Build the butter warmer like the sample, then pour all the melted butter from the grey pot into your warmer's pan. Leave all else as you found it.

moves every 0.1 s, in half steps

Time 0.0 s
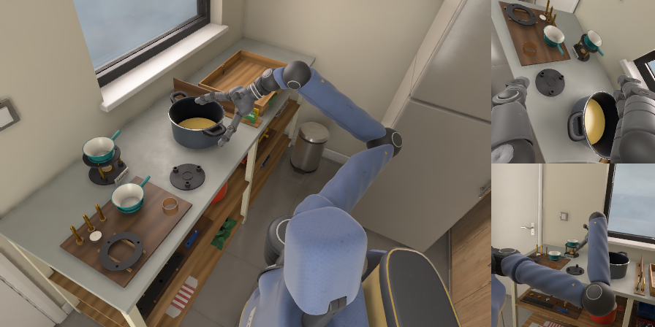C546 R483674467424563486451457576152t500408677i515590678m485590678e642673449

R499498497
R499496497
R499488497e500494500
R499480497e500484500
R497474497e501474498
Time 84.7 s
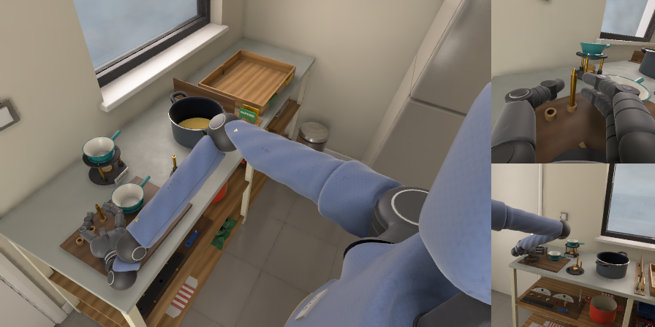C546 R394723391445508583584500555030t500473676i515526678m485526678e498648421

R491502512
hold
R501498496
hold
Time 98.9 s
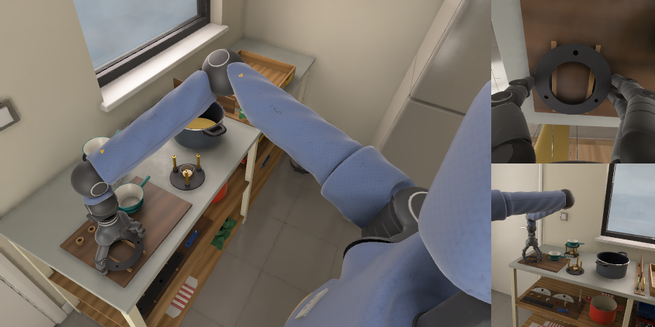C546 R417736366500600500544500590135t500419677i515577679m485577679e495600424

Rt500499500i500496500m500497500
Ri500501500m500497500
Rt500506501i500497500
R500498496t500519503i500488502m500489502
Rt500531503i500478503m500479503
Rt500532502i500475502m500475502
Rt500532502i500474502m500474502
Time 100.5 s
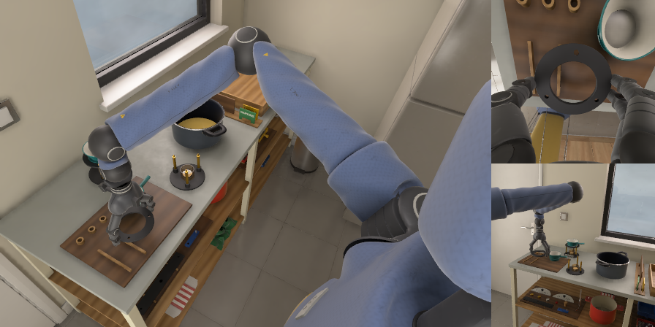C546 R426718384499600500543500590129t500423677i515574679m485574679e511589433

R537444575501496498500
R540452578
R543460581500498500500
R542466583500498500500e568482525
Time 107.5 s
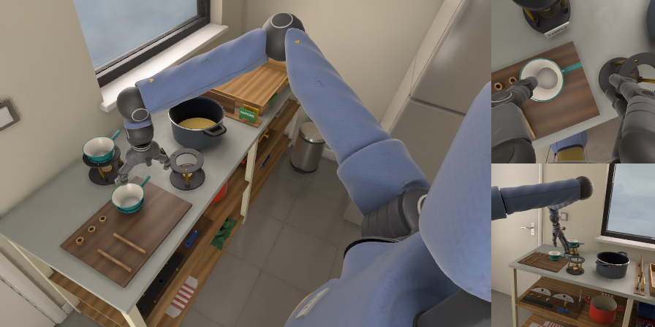C546 R425707425485596525581497558130t500423677i515576678m485575679e529582442

R434518439515530512500
R447516449511524511500
R462510461508518507500
R480504479505510504500
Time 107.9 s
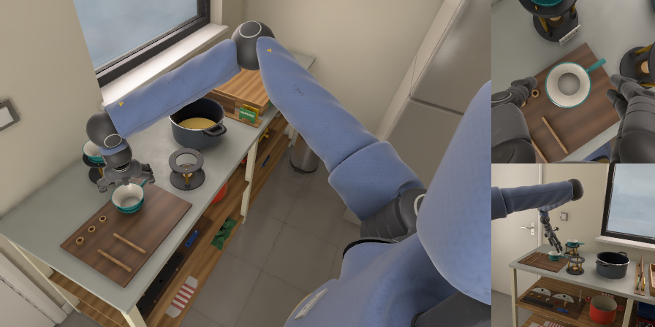C546 R413710415484592536591499542132t500422677i515576678m485576678e511586433

hold
hold
hold
R500524496e494514500
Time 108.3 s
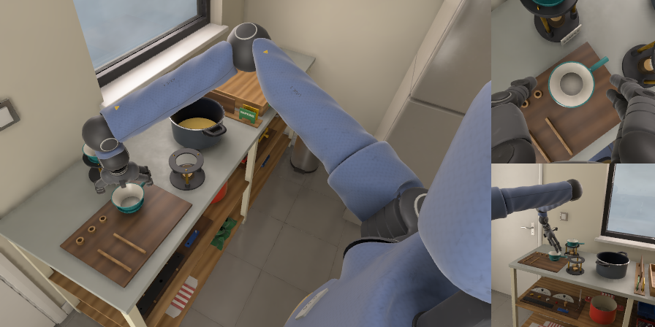C546 R412711414484592537591500540132t500422677i515576678m485576678e510586432

R500550494
R500556496
R501550498499500502500
R503538499
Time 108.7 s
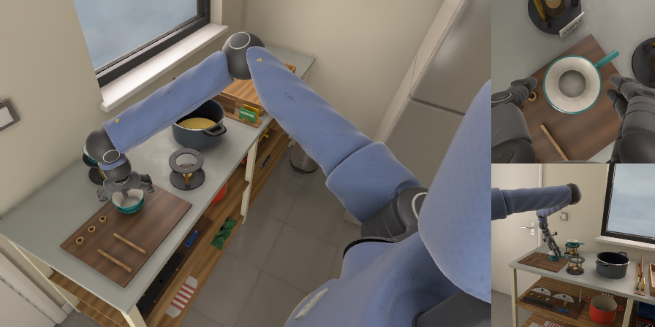C546 R412723414484592536591500540132t500422677i515576678m485576678e508593432

R503526497
R501512496
hold
hold
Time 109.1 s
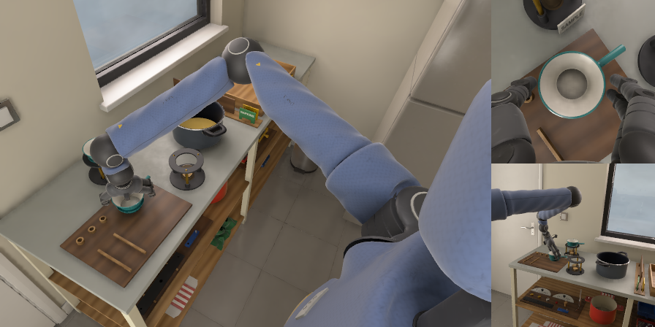C546 R412727414484592536591500540132t500422677i515576678m485576678e507595432

hold
Rt500505500i500497500m500496500
Ri500496500
Ri500496500m500496500
Rt500502500i500496500m500496500
Rt500502500i500496500m500495500
Ri500496500m500495500
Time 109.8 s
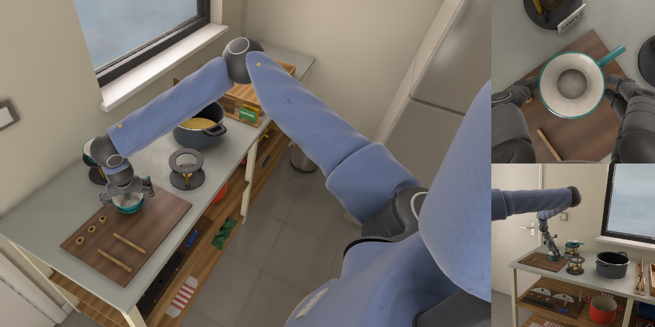C546 R412727414483592536591501540118t500428677i515569678m485568678e507595433

Rt500503500i500495500m500495500
Ri500495500m500495500
Rt500503500i500495500m500495500
Rt500503500i500495500m500495500
Rt500504500i500495500m500495500
Rt500499500i500495500m500495500
Ri500501500m500495500
Ri500501500m500495500
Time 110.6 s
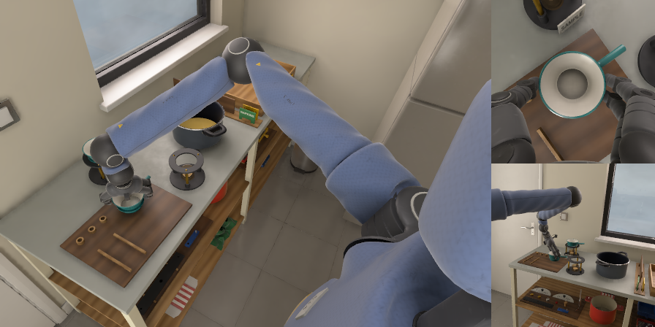C546 R412727414483592536591501540107t500430677i515562678m485558678e508595433

Rm500495500
Rm500495500
Rt500509500i500496500m500496500
Rt500516500i500491500m500493500
Rt500520500i500487501m500489500
Ri500488500m500487499
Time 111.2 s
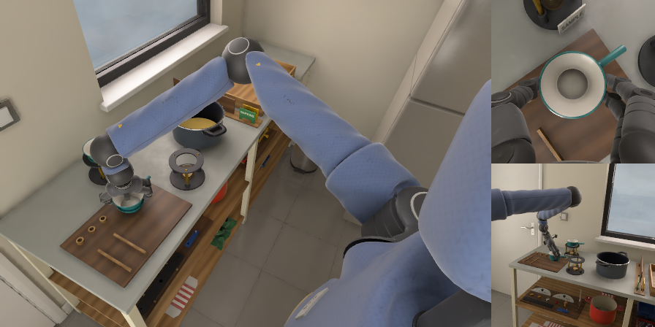C546 R412727414483592536591500541101t500435677i515562678m485556678e507595432

Rt500518500i500485500m500485499
Rt500517500
hold
R501492496
R505476498
R512454503
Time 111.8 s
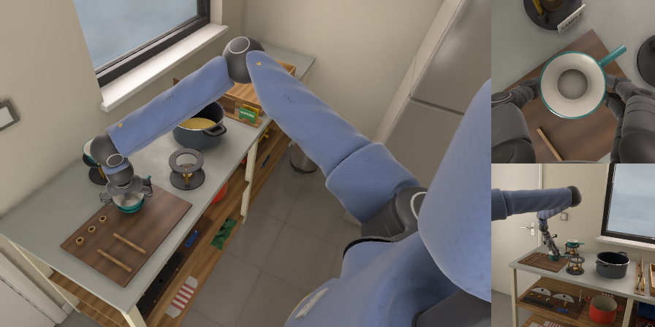C546 R412725414483592536591501541101t500435676i515562678m485556678e508594433

R529434509500498500500
R547420512e554452521
R556412516502498501500e564446523
R557416518502496501500e568452523
